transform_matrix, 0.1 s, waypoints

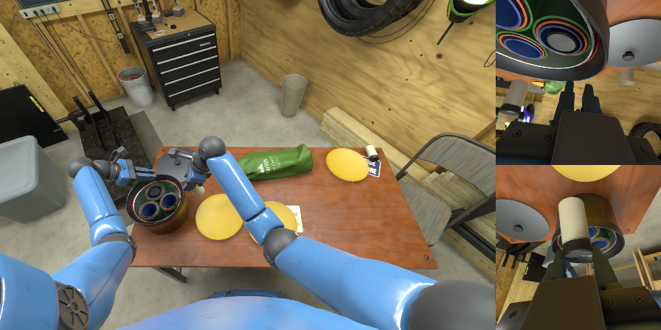R 498 213 231, 5 51 -86, -100 -4 -8, 41. L 566 384 171, 34 -65 -68, 89 47 0, 16. Base. Head 0 54. Camera 104 0 875, 59 0 -81, 0 -100 0
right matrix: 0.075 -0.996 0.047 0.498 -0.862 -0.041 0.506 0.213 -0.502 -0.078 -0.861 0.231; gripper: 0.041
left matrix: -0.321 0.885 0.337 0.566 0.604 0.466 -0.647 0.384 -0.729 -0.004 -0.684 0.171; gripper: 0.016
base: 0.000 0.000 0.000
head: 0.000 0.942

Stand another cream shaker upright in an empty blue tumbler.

right matrix: 0.003 -1.000 0.008 0.488 -0.695 0.004 0.719 0.305 -0.719 -0.008 -0.695 0.250; gripper: 0.032
left matrix: -0.324 0.881 0.345 0.565 0.601 0.473 -0.645 0.384 -0.731 -0.002 -0.682 0.171
head: 0.007 0.945
